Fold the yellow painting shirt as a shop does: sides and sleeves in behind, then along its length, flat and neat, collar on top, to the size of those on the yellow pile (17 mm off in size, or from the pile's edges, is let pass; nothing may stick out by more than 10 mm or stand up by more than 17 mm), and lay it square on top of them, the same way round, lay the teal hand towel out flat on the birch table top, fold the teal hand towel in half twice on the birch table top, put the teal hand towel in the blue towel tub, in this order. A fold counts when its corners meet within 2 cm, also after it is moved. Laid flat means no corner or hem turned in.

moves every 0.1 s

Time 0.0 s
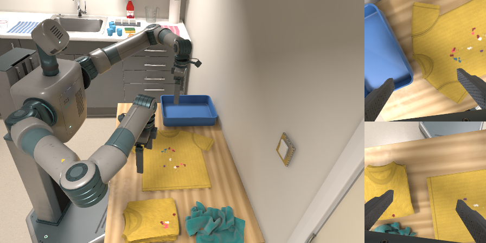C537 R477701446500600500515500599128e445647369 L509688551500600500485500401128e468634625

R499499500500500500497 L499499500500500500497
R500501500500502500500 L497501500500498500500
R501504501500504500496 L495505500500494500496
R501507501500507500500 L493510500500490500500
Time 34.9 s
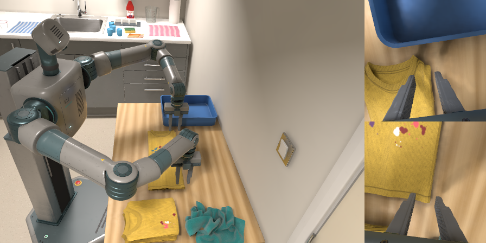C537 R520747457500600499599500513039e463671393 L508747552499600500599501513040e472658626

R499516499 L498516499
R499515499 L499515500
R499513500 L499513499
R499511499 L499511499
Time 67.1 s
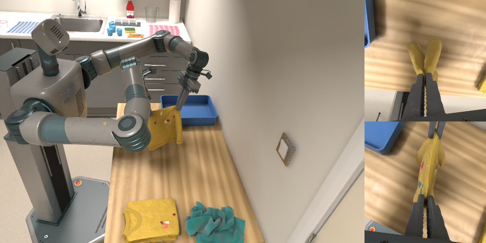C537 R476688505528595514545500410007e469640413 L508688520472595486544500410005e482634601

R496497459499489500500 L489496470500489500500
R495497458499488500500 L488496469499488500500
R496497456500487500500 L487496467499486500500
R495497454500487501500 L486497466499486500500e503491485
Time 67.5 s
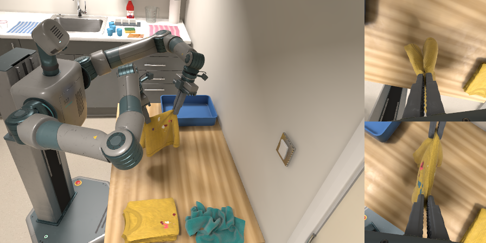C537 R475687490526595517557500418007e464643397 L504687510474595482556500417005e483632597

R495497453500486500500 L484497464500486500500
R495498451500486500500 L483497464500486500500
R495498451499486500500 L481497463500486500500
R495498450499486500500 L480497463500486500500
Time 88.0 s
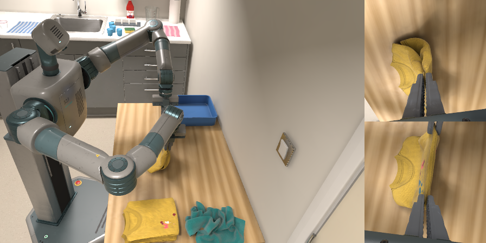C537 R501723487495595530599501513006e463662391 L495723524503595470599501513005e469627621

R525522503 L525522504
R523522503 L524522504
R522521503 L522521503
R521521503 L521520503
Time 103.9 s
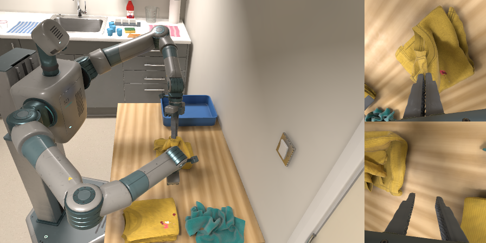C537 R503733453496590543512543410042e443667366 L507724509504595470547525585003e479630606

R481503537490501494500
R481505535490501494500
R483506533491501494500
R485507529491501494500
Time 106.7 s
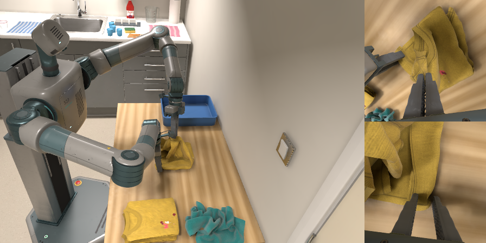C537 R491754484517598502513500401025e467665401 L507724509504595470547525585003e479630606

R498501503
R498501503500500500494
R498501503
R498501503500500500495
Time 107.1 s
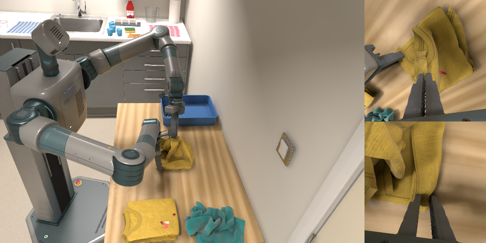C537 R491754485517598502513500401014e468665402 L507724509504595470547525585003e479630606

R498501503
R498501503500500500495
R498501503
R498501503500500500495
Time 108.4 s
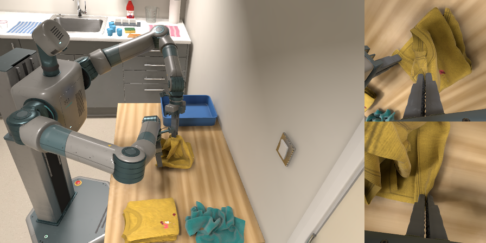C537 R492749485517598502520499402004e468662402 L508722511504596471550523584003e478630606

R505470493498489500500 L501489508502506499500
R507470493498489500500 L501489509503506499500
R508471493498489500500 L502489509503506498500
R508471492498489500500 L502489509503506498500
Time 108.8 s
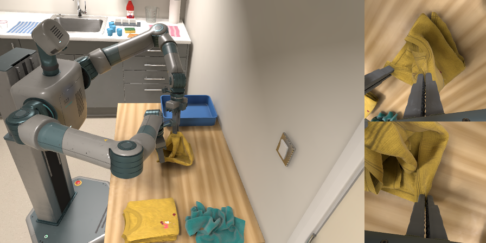C537 R494739483517599502533496406004e467654400 L509719514503596473556521580003e477628607

R508472492498488499500 L503488510503505498500
R508473492498488499500 L503488510503505499500
R510472492497487499500 L503487511503507498500e497493500
R511472492497486499500 L504486512504508497500e496493502
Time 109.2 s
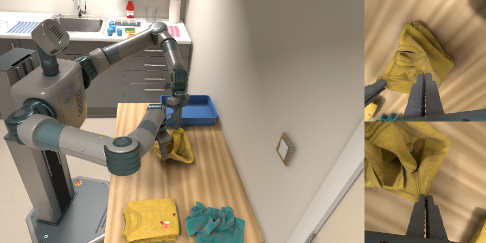C537 R497730480517598502546494412004e465648398 L510715517503597476561517577003e476626609

R513473491497485498500 L504486514504509496500e496493502
R514473490497484498500 L505485514504509496500
R516473490497484498500 L505484515504510496500
R517473490497484498500 L506484516505510496500
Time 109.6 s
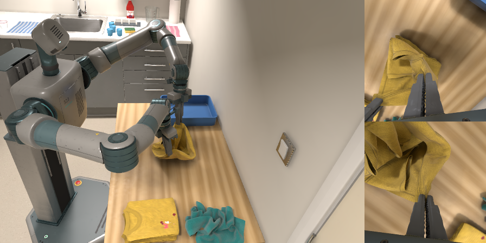C537 R503720477519598502562490422004e463642396 L512710522505598480570510571003e474624611

R518473491497484498500 L506484517505509496500
R519473490497484497500 L507483517505509496500
R519473490497484497500 L508482517504509496500
R520474490497484497500 L508482517504509496500
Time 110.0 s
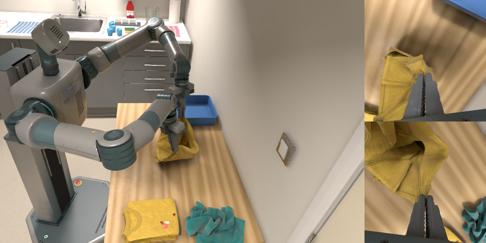C537 R509711474521598502576485436004e461638395 L515704528508599485578503563003e471622613

R521475490497485498500 L508482517504509496500
R521475491497485498500 L508481517505509496500
R521474491496484498500 L509481516505509496500
R521475491496484497500 L509481515505510496500
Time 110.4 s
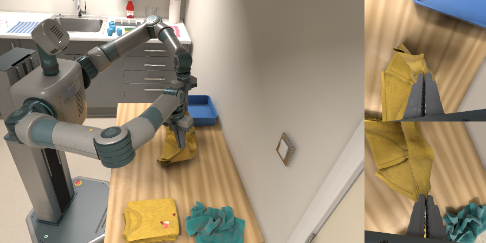C537 R517703470522597502586482452004e460635394 L518698534511599489584497554003e469620615

R521476491497484498500 L509482514504510496500
R521476492497485498500 L510481513504509495500e495493501
R521476492497486497500e499491505 L510481513505508495500
R521476492497488495500 L511480512505507495500
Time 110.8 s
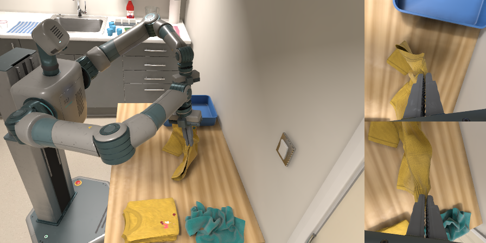C537 R525695467524597503593478469004e460633395 L522692539515598492589490544003e467618617

R522476492497490495500 L511480512505507495500
R523476492497490495500 L512480512505507494500
R524475492497490495500 L513480512506507494500
R524476492497490495500 L514479512506507494500
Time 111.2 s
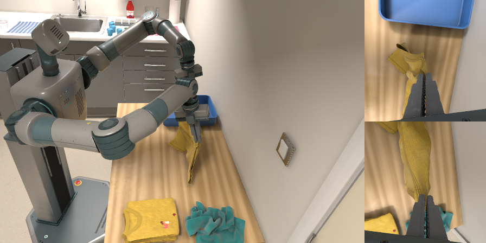C537 R533687465529596503594472482004e459630397 L527686543521598496592481535003e465616617

R524477492497491495500 L513478511506507494500
R524477492498491495500 L514478511505507494500
R523478493498490495500 L514479510505506495500
R523478494498490495500 L515479510506506495500
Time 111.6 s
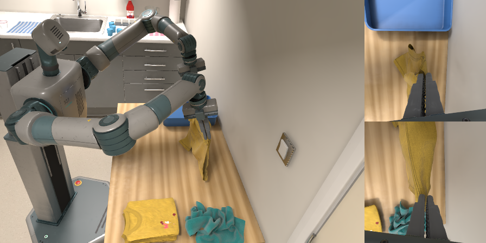C537 R541679462533594503594467494004e460628399 L532679547527596500593474526003e464613617

R523479495497490494500 L515480508506507494500e499492494
R522480496497490494500 L515481508506507494500e499492494
R521482498497490495500 L515482507505507494500
R520483499497491495500 L515483506505506494500
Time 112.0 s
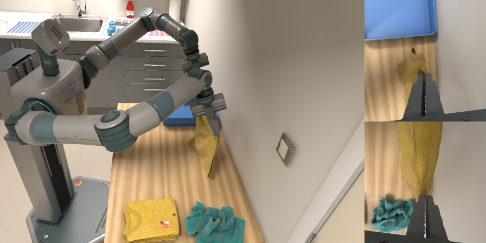C537 R550672461538592505592461507004e461626402 L538672550534594504593466517003e463611615

R519485500498494495500 L515485504504504494500
R518486501499497495500 L515486503503502494500
R517486501500499495500 L515486503502501494500
R517486501501500495500 L515487503501500494500
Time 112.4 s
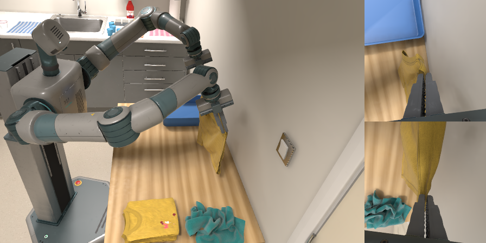C537 R557668461543590505589457512004e462626406 L544668552540591506591459512003e463610614

R516487502501500494500 L516487503501500494500
R516488502501500495500 L516488502501500494500
R515489501501500495500 L516489502501500493500
R515490501501500495500 L515490502501500493500
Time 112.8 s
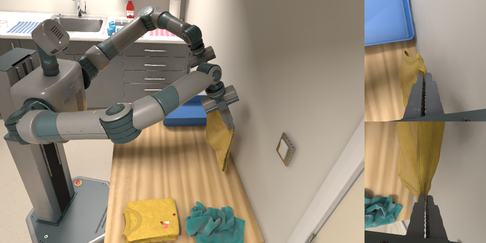C537 R563664462548588506587452512004e463625409 L550664553546588507588453512003e463609613

R514491501501500495500 L515490503501500494500
R513492501501500495500 L515491502501500494500
R509494501500500496500 L510493501
hold
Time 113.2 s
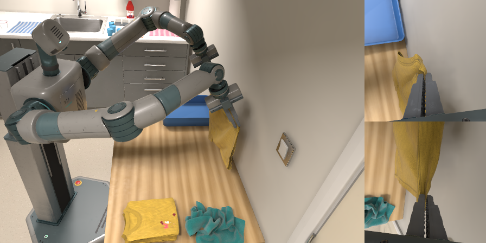C537 R568661462552585507584447511004e464625411 L555661554552585507584447511003e464609613

hold
hold
hold
hold
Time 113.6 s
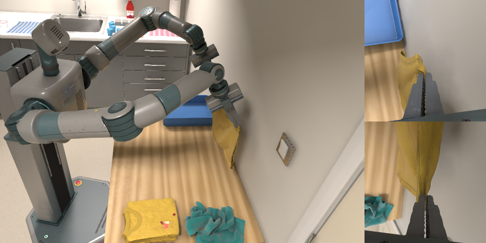C537 R568661462553585506584447511004e464625411 L556661554553585507584447511003e464609613

hold
R498499498 L499499499
R498499497 L499499498
hold
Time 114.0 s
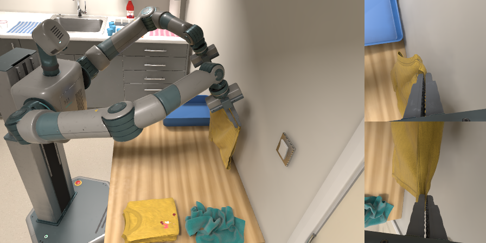C537 R568661462553585506584447511004e464625411 L556661554553585507584447511003e464609613

L498498498
hold
hold
hold
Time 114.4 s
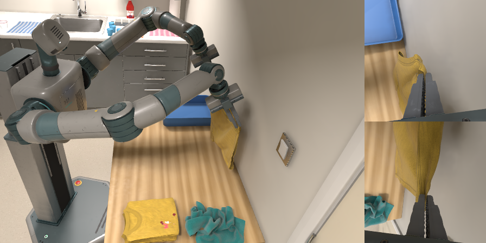C537 R568661462553585506584447511004e464625411 L556661553553585507584447511003e464609613

hold
hold
hold
hold
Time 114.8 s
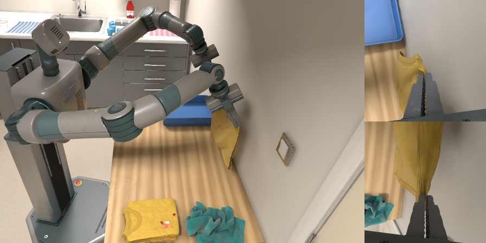C537 R568661462553585506584447511004e464625411 L556661553553585507584447511003e464609613

hold
hold
hold
R499500499 L500499499
R504504499501500498500 L504503502500501498500
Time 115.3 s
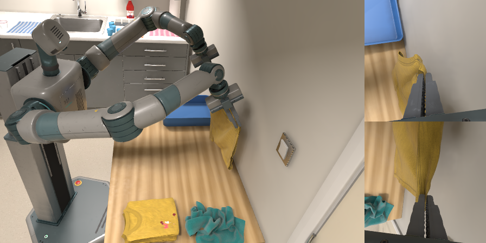C537 R568661462553585506584447511004e464625411 L556661553553585507584447511003e464609613

R509508499501500496500 L509508505501501496500e503505502
R511512498501500495500 L510512507501500495500e502506504
R508513499501500495500 L507514506501500495500
R502514498 L501514503
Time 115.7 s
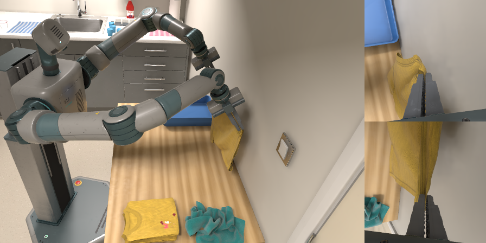C537 R572665461557582507581443511004e464628409 L559665555557582508581443511003e464611614

R496514498500500499500 L496514500500500499500
R490514497500500501500 L490514498500500501500
R487515497500500502500 L487514498500500502500
R484516496500500503500 L484515497500500503500
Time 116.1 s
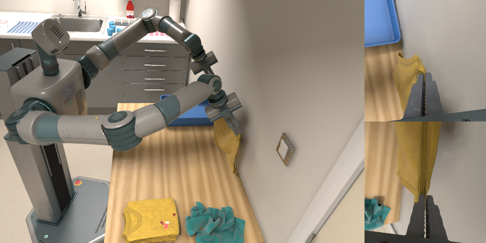C537 R570670461557582507581443511004e464630406 L557670555557582508581443510003e464613616

R482517496499500504500 L482516497499500503500
R480519496499500505500 L480518497499500505500
R478520496499500507500 L478520497499500506500
R475522496499500508500 L475522496499500508500
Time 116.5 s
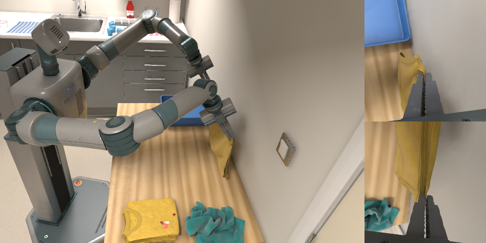C537 R563677460552585507584447511004e463632402 L551677555552585507584447511003e464615618

R473523495499500508500 L473524495499500508500e502504500
R470525494498500508500 L470525495499500509500
R468525494499500508500 L468525495499500508500
R467526494499500508500e497506489 L467525494499500508500
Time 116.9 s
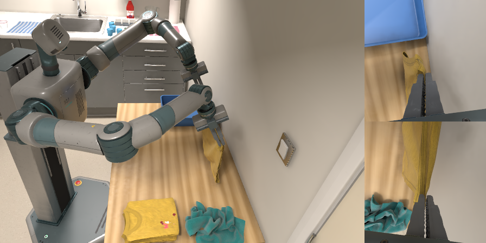C537 R554686459544590506589456512004e462635398 L541686553544590506589456512003e464616619

R466527494499500509500 L466526495499500508500
R466527494498499509500 L466527494499500509500
R466527494498500509500 L466527494499500509500
R466527494498500508500 L467526494499500509500
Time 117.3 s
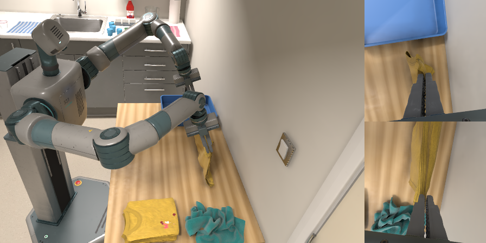C537 R543695457535594504593465513004e460637393 L530695552535594505593465512003e464619621

R467526494499500508500 L467526495499500509500
R468525494499500508500 L468525495499500508500e503507501
R469525494499500508500 L469524495499500507500e503507501
R470525495499500508500 L469524495499500507500e504508501
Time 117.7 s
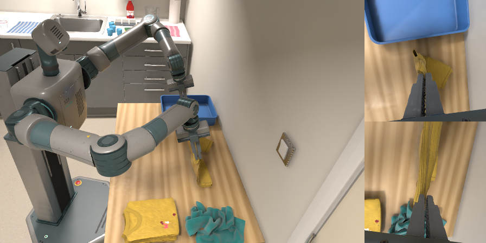C537 R532705456526596503596474513004e458640389 L519704550526596504596474512003e465622622

R470525495499500507500 L469525495499500507500e505510501
R470524495499500507500 L470525496499500507500e505510501
R470525495499500507500 L470525495499500507500e505510500
R470524495499500507500 L470524495499500507500
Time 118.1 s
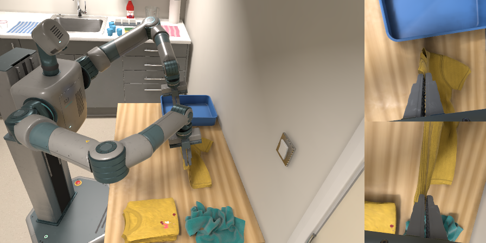C537 R522714455518598502597482513004e457643386 L509714549518598503597482513003e466625623

R470524495499500507500 L470524495499500507500
R471523495499500507500 L470523495499500507500
R471524495499500507500 L470524495499500507500
R471524495498500507500 L471524496499500507500
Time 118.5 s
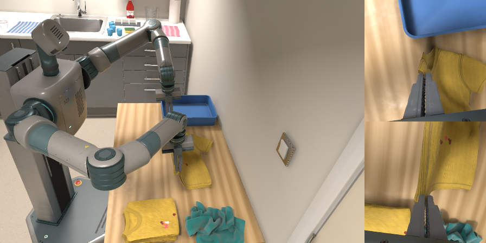C537 R512722453510599502599490513004e456647383 L499722548510599502599490513003e467629623

R471524494498500507500 L472523496499500507500
R471523495499500505500 L472523496499500507500e507511497
R471523495500500504500 L472523496499500506500e507510496
R472523496 L471523495499500506500
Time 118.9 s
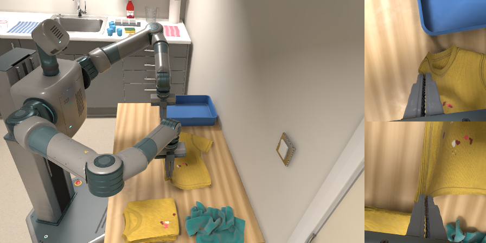C537 R502731452504600500599496513004e455652380 L490731546502600501599498513003e469633623

R472523495500500502500 L472523495499500505500
R473523495e495509492 L472523496499500505500
R474522496500500502500e495510492 L474522496499500505500
R476520496 L475520496499500505500
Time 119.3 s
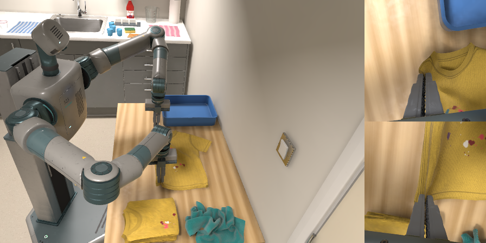C537 R493739451502600500599498513004e453655377 L480739545496600500599504513003e471638622

R477519496499500502500 L477518496499500505500
R479517496 L479517496499500504500e506518499
R481516497 L481516497500500503500e506523501
R483514497 L484514498
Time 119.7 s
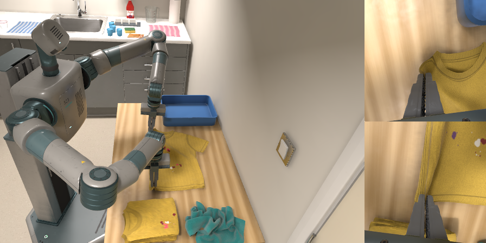C537 R486746450500600500599500513004e451659375 L473745544492600499599509513003e473643622

R485513498 L485513498500500501500
R486512498 L486511498
R488510498 L488510498500500501500
R492506498 L492506499
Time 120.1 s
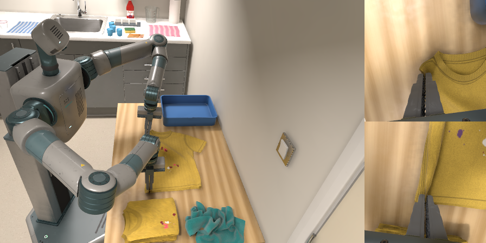C537 R481750449500600500599500513004e450661373 L469750543491600499599509513003e474648621

hold
hold
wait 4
R500500500 L499500501
hold
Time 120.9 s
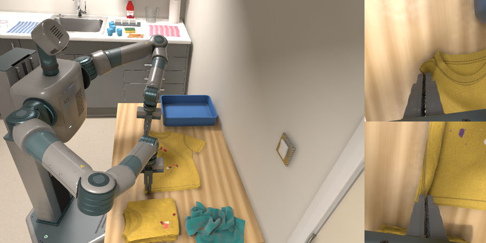C537 R480751449500600500599500513004e450662373 L468751543490599499599510513003e475649621

hold
R499499500 L499499500
hold
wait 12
R498499500500500500510 L498499500500500501510
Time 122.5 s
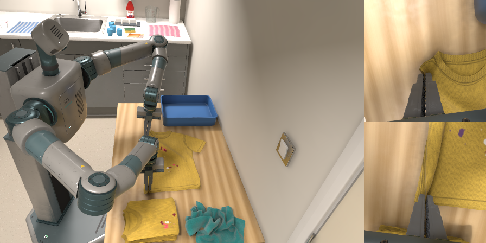C537 R481751449500600500599500513004e450662373 L468751544490599499599510513003e475649622

R496499500500500500518 L497499500500500501519
R496499499 L496499499500500502500
R495498499500500500515 L495499499500500502515
R495498499 L495498499
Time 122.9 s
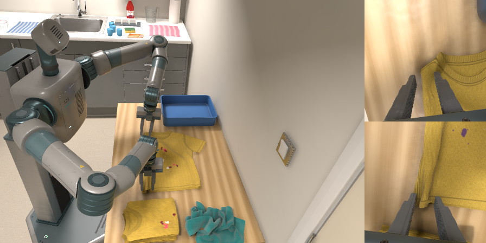C537 R479751449500600500599500513037e450662373 L467751543488599499598512513037e475649621

R495498499500500500515 L495498499499500501515
R496497499 L496497499499500501500
R496496500 L496496499
R497494500 L497494499500500501500
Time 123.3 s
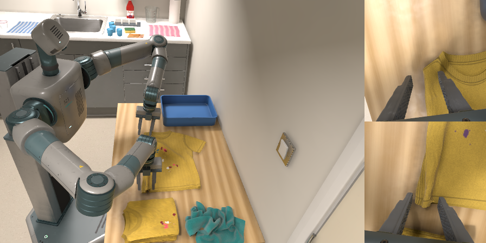C537 R478750449500600500599500513052e449662372 L466750543487599498598513513052e474649622

R499491500 L498491500
R502482500 L501482501500500499500
R505473502 L505474502500500498497
R509469504 L509469503501500497500e493479503
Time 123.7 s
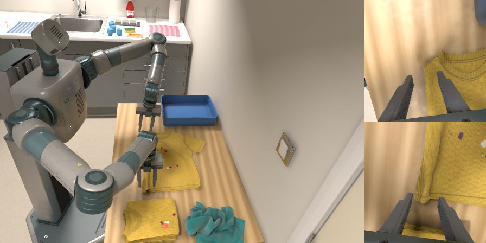C537 R479744449500600500599500513052e449659372 L467744544488599498598512513049e473646623

R511470505 L512470503
R509479503 L510479502
hold
hold
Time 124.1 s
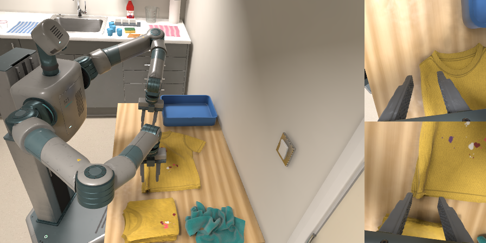C537 R482737450500600500599500513052e450654373 L470737544489599499599511513049e471641624

L499499500500500499500
hold
hold
hold
hold
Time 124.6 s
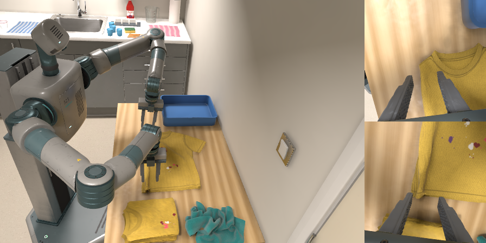C537 R482737450500600500599500513052e450654373 L470737544490599499599510513049e471641624

R508500502500500500497 L507500502500500499500
R516500504500500500496 L516500504500500498500
R526500506e511501514 L526500506501500497500
R532500507e512499516 L533501507501500497497
